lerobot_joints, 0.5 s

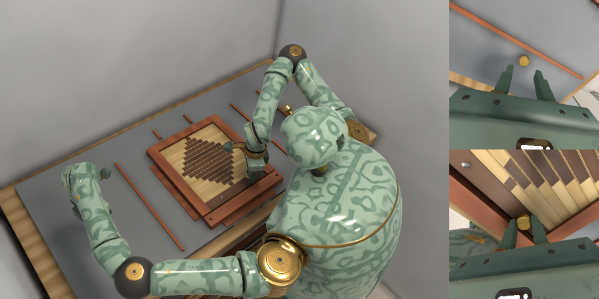R joints 127 31 -108 138 124 -85 89, 343 -104 66, 0 0 -100, 62 -78 0, 27. L joints 108 43 -85 73 131 -121 -24, 623 316 106, 0 1 -100, -100 9 0, 40. Torso joints 202. Base. Camera 41 663 1137, 31 -58 -76, -85 -52 5
{"right_j1.pos": 127.3, "right_j2.pos": 31.2, "right_j3.pos": -107.9, "right_j4.pos": 138.2, "right_j5.pos": 123.7, "right_j6.pos": -85.5, "right_j7.pos": 89.0, "right_grip.pos": 24, "left_j1.pos": 108.2, "left_j2.pos": 42.7, "left_j3.pos": -85.2, "left_j4.pos": 72.5, "left_j5.pos": 131.1, "left_j6.pos": -120.6, "left_j7.pos": -23.8, "left_grip.pos": 37, "t1.pos": 202.0, "forward.pos": 0.0, "left.pos": 0.0, "turn_left.pos": 0.0}

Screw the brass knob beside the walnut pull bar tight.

{"right_j1.pos": 135.8, "right_j2.pos": 28.1, "right_j3.pos": -116.0, "right_j4.pos": 138.0, "right_j5.pos": 123.0, "right_j6.pos": -74.9, "right_j7.pos": 140.7, "right_grip.pos": 17, "left_j1.pos": 108.2, "left_j2.pos": 42.6, "left_j3.pos": -85.2, "left_j4.pos": 72.4, "left_j5.pos": 131.1, "left_j6.pos": -120.6, "left_j7.pos": -23.9, "left_grip.pos": 37, "t1.pos": 202.2, "forward.pos": 0.0, "left.pos": 0.0, "turn_left.pos": 0.0}
